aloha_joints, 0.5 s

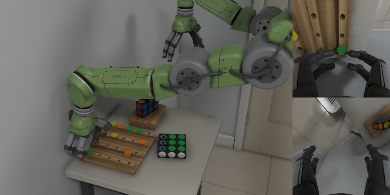R joints 9 -26 84 55 118 150 59, 460 -260 967, 0 0 -100, 65 76 0, 126, tips 18 -74 147, 18 74 147, -18 74 147, -18 -74 147. L joints 2 25 36 22 27 -90 -69, 651 219 812, 14 -1 -99, 4 100 0, 30, tips 18 23 130, 18 -23 131, -18 -23 131, -18 23 130. Torso joints 750. Base. Camera 156 949 1518, 31 -80 -52, -94 -35 -2
[0.043, 0.442, 0.625, 0.384, 0.475, -1.566, -1.198, 0.24, 0.018, 0.023, 0.130, 0.018, -0.023, 0.131, -0.018, -0.023, 0.131, -0.018, 0.023, 0.130, 0.164, -0.454, 1.475, 0.968, 2.058, 2.624, 1.036, 1.00, 0.018, -0.074, 0.147, 0.018, 0.074, 0.147, -0.018, 0.074, 0.147, -0.018, -0.074, 0.147, 0.750, 0.000, 0.000, 0.000]

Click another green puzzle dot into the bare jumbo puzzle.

[0.041, 0.443, 0.612, 0.384, 0.468, -1.550, -1.202, 0.12, 0.018, 0.013, 0.130, 0.018, -0.018, 0.131, -0.018, -0.018, 0.131, -0.018, 0.015, 0.130, 0.164, -0.454, 1.475, 0.968, 2.058, 2.624, 1.036, 1.00, 0.018, -0.074, 0.147, 0.018, 0.074, 0.147, -0.018, 0.074, 0.147, -0.018, -0.074, 0.147, 0.750, 0.000, 0.000, 0.000]
